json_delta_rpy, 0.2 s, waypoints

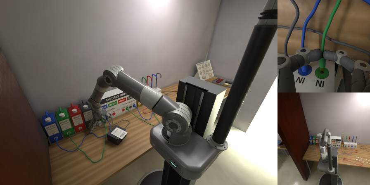R 233 -628 47, -13 -7 -99, 99 1 -13, 1, tips 0 -16 159, 30 126 155, 0 9 161, -30 125 157. Base. Camera 475 268 841, -51 -71 -48, -81 59 -1

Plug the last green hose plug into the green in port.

{"arm": {"position": {"x": 0.9, "y": -9.1, "z": -0.2}, "rotation": {"roll": 0.5, "pitch": -0.2, "yaw": -0.6}, "grip": 0.00, "thumb": {"thumb_x": 0.0, "thumb_y": 4.5, "thumb_z": -2.5}, "index": {"index_x": 0.0, "index_y": 0.5, "index_z": -0.3}, "middle": {"middle_x": 0.0, "middle_y": -6.5, "middle_z": -3.6}, "ring": {"ring_x": 0.0, "ring_y": 1.3, "ring_z": -1.1}}, "base": {"forward": -0.1, "left": 0.0, "turn_left": 0.0}}
